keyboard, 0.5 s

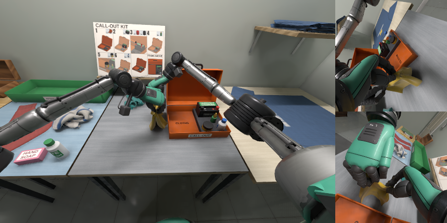R -44 343 459, 0 99 -14, -100 -1 -6, 1, tips 14 37 126, 24 50 125, 7 56 124, -10 43 56, -22 42 51. L -36 342 391, -1 93 38, -100 1 -6, 0, tips 15 -41 125, 24 -56 125, 8 -54 127, -10 -43 56, -22 -42 51. Base. Head -16 33. Camera 1279, 3 66 75, 100 -4 0

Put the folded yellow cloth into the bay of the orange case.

R> d65 f6 w4 l1 x1 L> d64 f7 w4 l1
